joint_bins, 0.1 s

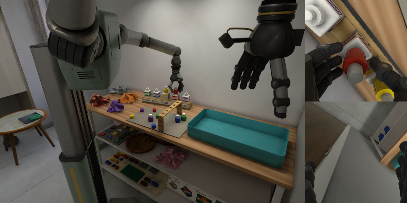R joints -26 141 25 99 -69 42 40, 516 -383 511, 0 0 -100, 0 100 0, 126, tips 0 -75 145, 23 74 147, 0 74 147, -23 74 147. L joints 62 69 -83 58 -69 2 97, 454 639 138, -1 -1 -100, -95 -33 1, 43, tips 0 31 145, 23 -29 147, 0 -30 147, -23 -29 147. Torso joints 926. Base. Camera 289 -753 670, -2 91 -41, 100 0 -5

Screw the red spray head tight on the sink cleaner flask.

128 128 128 128 128 128 128 255 128 128 128 128 128 128 128 128 128 128 128 128 124 128 135 127 126 126 161 80 128 126 128 128 130 129 128 131 128 128 130 128 128 128 128 128
